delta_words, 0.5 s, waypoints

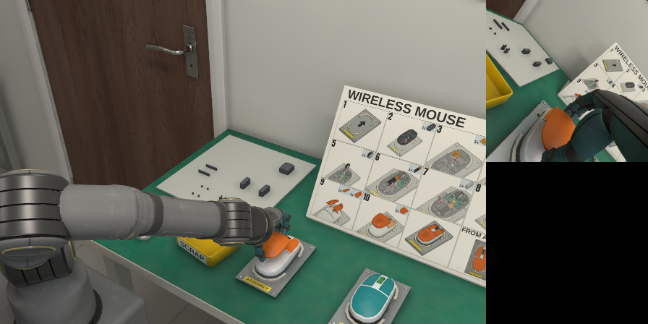R 39 683 749, 13 98 18, 53 -22 82, 55, tips 13 4 105, 18 71 106, 3 71 105. Base. Camera 756, -1 55 83, 100 2 0

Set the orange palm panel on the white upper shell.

R down 9 near 6 ccw 1 tipright 1 close 15t500505500i500497500m500498500 B500500500
